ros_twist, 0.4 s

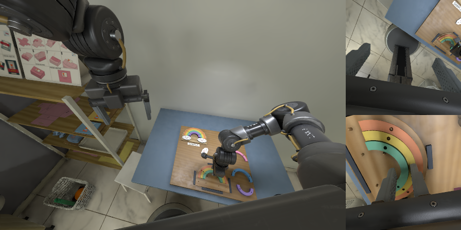R 317 -287 882, 0 0 -100, 94 -35 0, 25. L 379 81 1349, 0 0 -100, 0 -100 0, 110. Base. Camera 130 -13 1604, 68 -11 -73, -16 -99 0

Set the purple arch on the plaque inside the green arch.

right_twist: {linear: {x: -0.133, y: -0.134, z: 0.021}, angular: {x: 0.00, y: 0.00, z: -0.05}}
right_gripper: {position: 0.025}
left_twist: {linear: {x: 0.000, y: 0.000, z: 0.000}, angular: {x: 0.00, y: 0.00, z: 0.00}}
left_gripper: {position: 0.110}
cmd_vel: {linear: {x: 0.000, y: 0.000}, angular: {z: 0.000}}
